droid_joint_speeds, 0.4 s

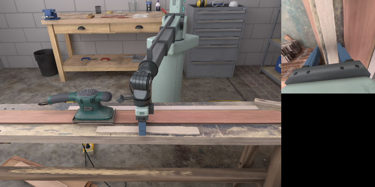R joints 59 87 216 228 0 -87 -104, 534 -808 27, 0 0 -100, -71 70 0, 58. Camera 1009 -1249 561, -64 59 -50, 69 73 -2

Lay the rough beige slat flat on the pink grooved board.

[0.00, -0.02, -0.008, -0.008, 0.00, 0.02, 0.02, 0.38]
